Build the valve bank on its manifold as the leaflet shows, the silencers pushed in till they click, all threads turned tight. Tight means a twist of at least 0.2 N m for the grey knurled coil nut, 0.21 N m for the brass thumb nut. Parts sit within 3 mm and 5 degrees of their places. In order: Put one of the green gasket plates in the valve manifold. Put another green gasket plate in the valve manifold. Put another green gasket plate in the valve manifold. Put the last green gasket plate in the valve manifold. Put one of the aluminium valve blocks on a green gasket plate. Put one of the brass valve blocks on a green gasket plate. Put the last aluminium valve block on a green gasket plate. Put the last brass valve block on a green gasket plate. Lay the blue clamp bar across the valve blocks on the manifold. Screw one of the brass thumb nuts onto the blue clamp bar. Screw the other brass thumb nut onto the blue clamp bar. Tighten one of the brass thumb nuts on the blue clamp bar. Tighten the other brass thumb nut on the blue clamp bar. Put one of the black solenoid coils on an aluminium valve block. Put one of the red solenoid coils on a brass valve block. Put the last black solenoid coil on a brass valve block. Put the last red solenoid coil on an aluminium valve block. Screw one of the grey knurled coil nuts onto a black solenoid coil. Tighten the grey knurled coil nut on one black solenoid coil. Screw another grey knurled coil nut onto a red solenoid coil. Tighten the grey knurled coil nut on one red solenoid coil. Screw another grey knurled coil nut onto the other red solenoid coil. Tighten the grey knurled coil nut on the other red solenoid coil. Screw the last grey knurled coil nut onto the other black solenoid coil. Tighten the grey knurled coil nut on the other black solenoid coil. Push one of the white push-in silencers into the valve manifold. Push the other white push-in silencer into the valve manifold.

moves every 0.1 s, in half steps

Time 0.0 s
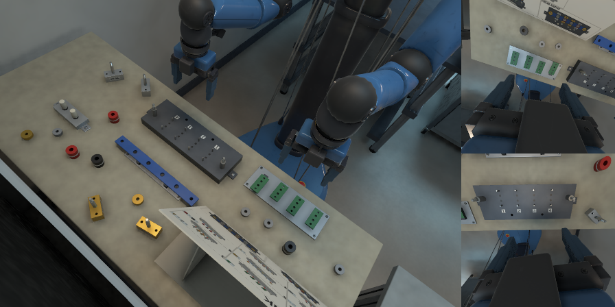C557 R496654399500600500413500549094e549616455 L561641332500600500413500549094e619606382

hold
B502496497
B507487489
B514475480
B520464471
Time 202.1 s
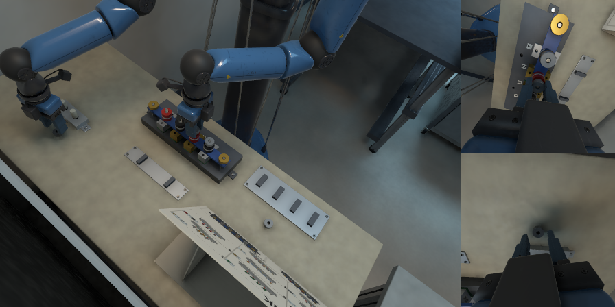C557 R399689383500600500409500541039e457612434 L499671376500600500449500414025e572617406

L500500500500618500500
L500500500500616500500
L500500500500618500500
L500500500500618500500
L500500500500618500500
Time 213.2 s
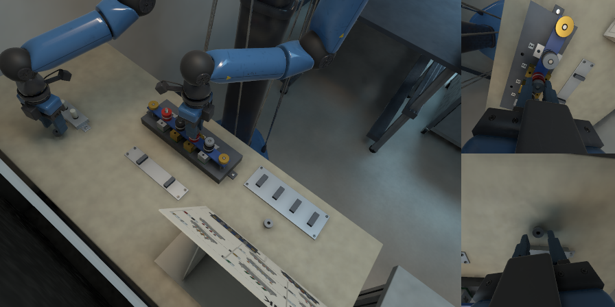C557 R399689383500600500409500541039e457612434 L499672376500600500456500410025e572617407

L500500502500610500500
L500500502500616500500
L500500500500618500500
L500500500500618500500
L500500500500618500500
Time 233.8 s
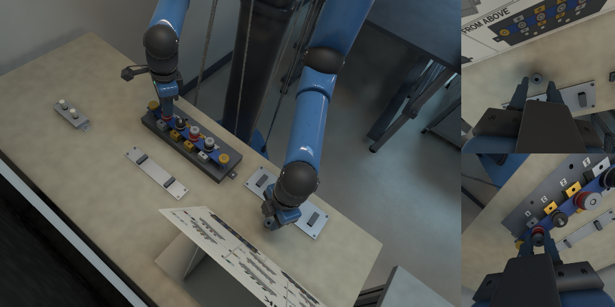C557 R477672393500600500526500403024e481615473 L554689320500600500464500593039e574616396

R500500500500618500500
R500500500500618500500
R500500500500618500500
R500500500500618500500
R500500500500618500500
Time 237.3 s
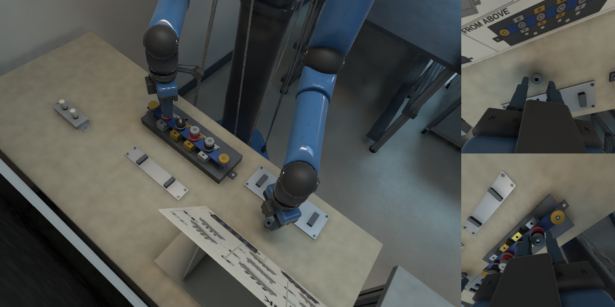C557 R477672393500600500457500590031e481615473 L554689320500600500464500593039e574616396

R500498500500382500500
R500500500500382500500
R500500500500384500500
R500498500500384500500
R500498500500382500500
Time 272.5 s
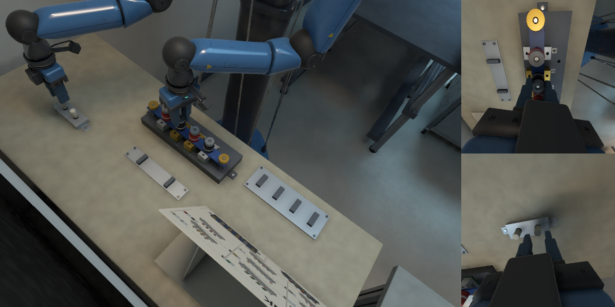C557 R399680404500600500422500563029e467616446 L488672384500600499578500562025e565616405

L500500500502616500500
L500500500502616500500
L500500502500618500500
L500500502500618500500
L500500500500618500500
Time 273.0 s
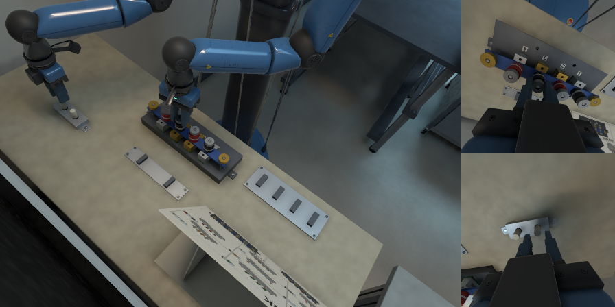C557 R399680404500600500422500563029e467616446 L488672384500600499585500447025e565616405

L500500500500610500500
L500500500500568500500
hold
L500500500500504500500
hold
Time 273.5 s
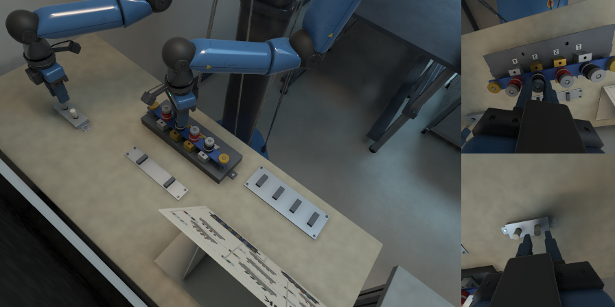C557 R399680404500600500422500563029e467616446 L488672384500600500547500411025e565616405

hold
L500500500500498500510
L500500500500490500506
L500500500500450500500
L500500500500406500500
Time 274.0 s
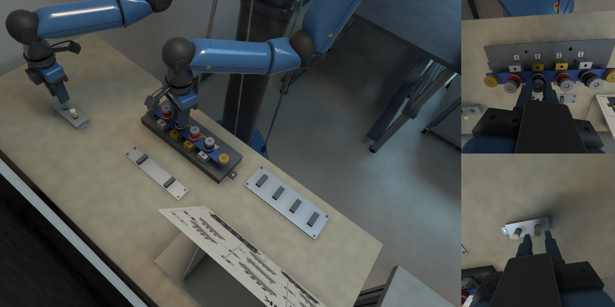C557 R399680404500600500422500563029e467616446 L488672384500600500568500427031e565616405

L502500500500386500500
L502498500500382500500
L500498500500382500500
L500500500500382500500
L500500502500382500500
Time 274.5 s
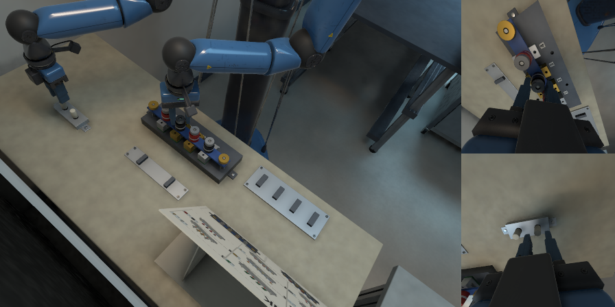C557 R399680404500600500422500563029e467616446 L488672384500600500595500530031e565616405

L500500502500384500500
L500498500500384500500
L500498500500382500500
L500500500500382500500
L500500500500384500500
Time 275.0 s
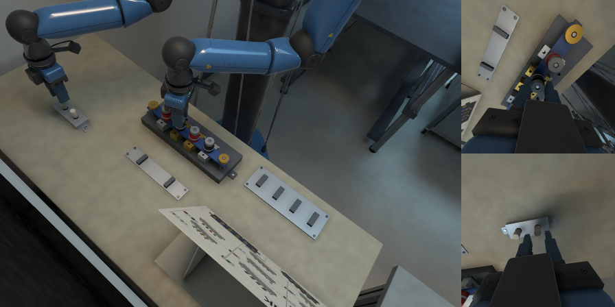C557 R399680404500600500422500563029e467616446 L488672385500600500526500597031e565616405

L500500500500382500500
L500498500502382500500
L500498500502382500500
L500500500500382500500
L500500500500384500500
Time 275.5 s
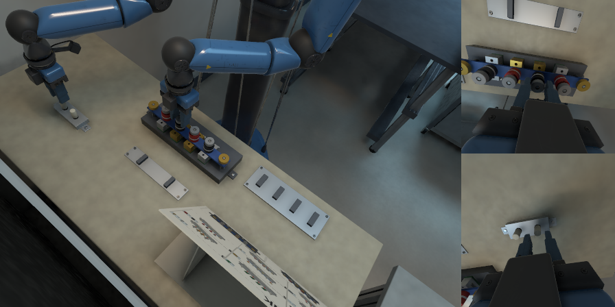C557 R399680404500600500422500563029e467616446 L488672384500600500417500556031e565616405

L500500500500384500500
L500498500500382500500
L500498500500382500500
L500500500500382500500
L502500500500384500484
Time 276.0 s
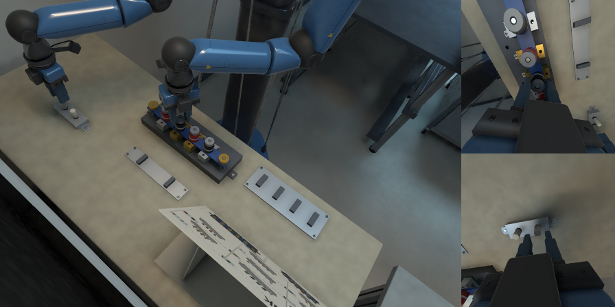C557 R399680404500600500422500563029e467616446 L488672384500600500413500450031e565616405

L500500500500382500500
L500500500500398500500
L500498500500482500500
L500498500500572500500
L500498502500610500500
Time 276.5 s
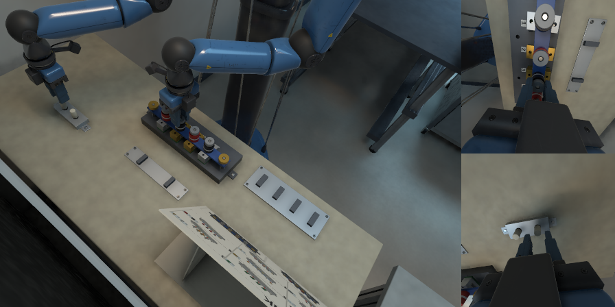C557 R399680404500600500422500563029e467616446 L488672384500600500422500437024e565616405

L500498502500618500500
L500498500500618500500
L500498500500618500500
L500498500500618500500
L500498500500618500500
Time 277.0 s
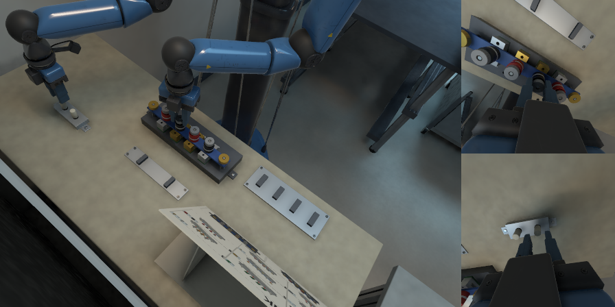C557 R399680404500600500422500563029e467616446 L488672384501600500410501543024e565616405

L500498500500618500500
L500498500500616500500
L500498500500616500500
L500498502500618500500
L500498502500618500500
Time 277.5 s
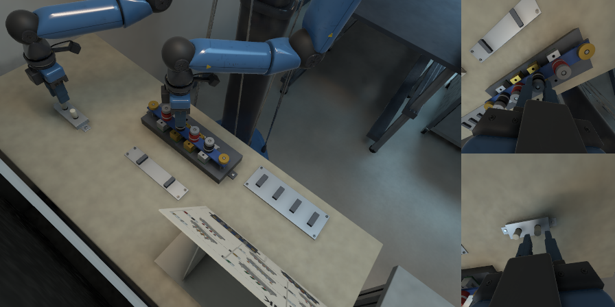C557 R399680404500600500422500563029e467616446 L488672384501600499499501600024e565616405

L500498500502618500500
L500500500502618500500
L500500502500616502500
L500500502500618502500
L500498502500618500500
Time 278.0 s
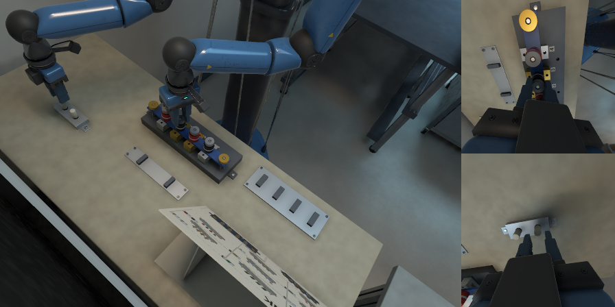C557 R399680404500600500422500563029e467616446 L488672384500600499590500543024e565616406

L500498502500618500500
L500500502502618500500
L500500500502618500500
L500498500500616500500
L500500502500618500500
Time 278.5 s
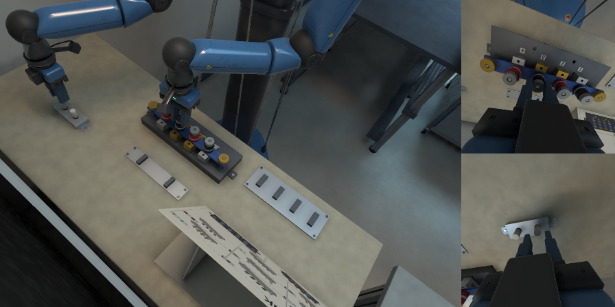C557 R399680404500600500422500563029e467616446 L488672384500600500578500438024e565616405

L500500502500610500500
L500498500500568500500
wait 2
L500498500500500500500
hold
L500498500500500500510
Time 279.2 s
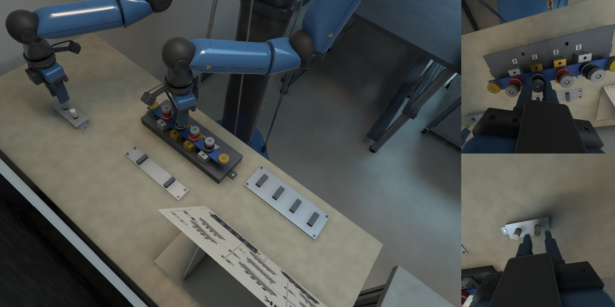C557 R399680404500600500422500563029e467616446 L488672384500600500547500412024e565616405

L500498500500500500507
L500498500500492500500
L500498500500450500500
L500500502500404500500
L500500500500386500500
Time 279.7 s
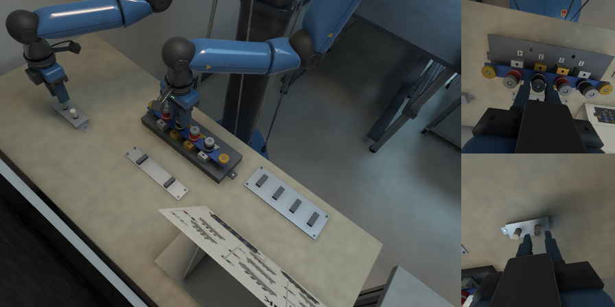C557 R399680404500600500422500563029e467616446 L488672385500600500583500444031e565616405

L502500500500384500500
L502500500500382500500
L500500500500382500500
L500500500500382500500
L500500500500384500500
